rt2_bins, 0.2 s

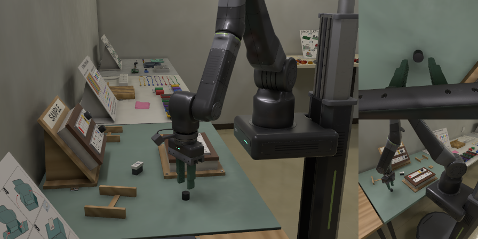R 412 284 54, 0 0 -100, 47 -88 0, 37. Base. Camera 552 1292 544, -11 -95 -29, -99 12 -1

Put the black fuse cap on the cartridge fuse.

0 128 128 121 128 128 128 170 128 128 128
